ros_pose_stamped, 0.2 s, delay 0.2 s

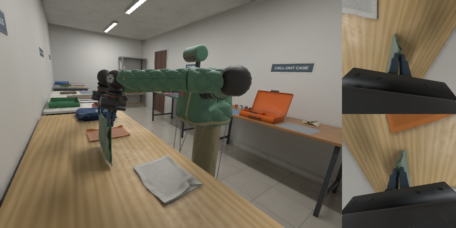R 815 15 1025, 18 -1 -98, -98 0 -18, 5. L 816 257 1024, 17 0 -99, 99 0 17, 5. Base. Camera 984 1009 1264, -55 -80 -24, -83 55 6
right_pose: {position: {x: 0.8148, y: 0.0151, z: 1.0252}, orientation: {x: -0.704, y: 0.705, z: -0.065, w: 0.060}}
right_gripper: {position: 0.0054}
left_pose: {position: {x: 0.8161, y: 0.2568, z: 1.0237}, orientation: {x: 0.706, y: 0.703, z: 0.061, w: 0.059}}
left_gripper: {position: 0.0052}
base: {forward: 0.0000, left: 0.0000, turn_left: 0.000}

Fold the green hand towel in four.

right_pose: {position: {x: 0.8158, y: 0.0157, z: 1.0248}, orientation: {x: -0.704, y: 0.705, z: -0.066, w: 0.060}}
right_gripper: {position: 0.0044}
left_pose: {position: {x: 0.8170, y: 0.2571, z: 1.0239}, orientation: {x: 0.705, y: 0.704, z: 0.062, w: 0.060}}
left_gripper: {position: 0.0040}
